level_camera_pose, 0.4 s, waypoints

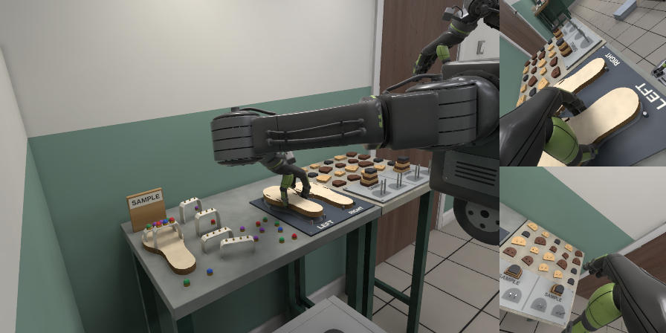R 569 74 1016, 0 100 0, -44 0 90, 96, tips 15 -12 123, 21 106 124, 4 106 125, -13 107 122, -28 104 102. L 108 390 860, 0 100 0, -83 0 -56, 51, tips 15 -14 124, 23 -80 125, 6 -81 125, -10 -42 56, -22 -42 51. Camera 424, -2 30 95, 100 7 0
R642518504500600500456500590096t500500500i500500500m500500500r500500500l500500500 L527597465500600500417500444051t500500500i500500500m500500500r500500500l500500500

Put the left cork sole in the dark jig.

L527602465499600500418499443036t504455485i498524495m500524493l501500500
